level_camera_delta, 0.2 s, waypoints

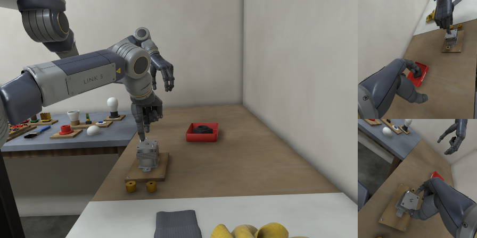R -113 207 642, 0 100 0, 7 0 100, 34, tips 15 13 125, 15 81 126, 6 43 74, -10 40 65, -21 39 59. L -81 120 961, 0 100 0, -69 0 73, 74, tips 15 -2 124, 24 -92 126, 6 -91 126, -10 -40 66, -21 -39 59. Base. Camera 326, -2 26 97, 100 6 0

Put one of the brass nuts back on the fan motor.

R496493482500514500499t501504500i501496499m500500501r500500501l500500501 L500500500500500500499t500500500i500500500m500499500r500500500l500500500 B500500500
